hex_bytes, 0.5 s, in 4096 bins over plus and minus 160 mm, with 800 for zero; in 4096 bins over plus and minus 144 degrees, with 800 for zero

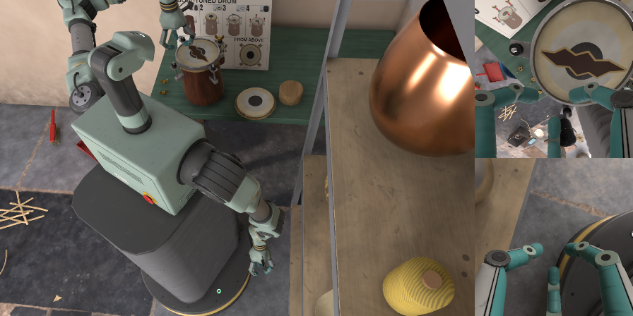R 36 1506 352, 1 91 -42, -94 15 30, 36, tips 0 -26 146, 22 13 147, -22 13 147. L -259 813 1019, 0 100 -1, 98 0 -20, 44, tips 0 30 133, 26 -15 133, -26 -14 132. Base. Camera 1839, -4 85 53, 100 4 0

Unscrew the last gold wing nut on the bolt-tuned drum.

800800800800800800BF7800800800800800800800800800BFABDD7E77FD800B1AB11800800800800800800800800800800800800
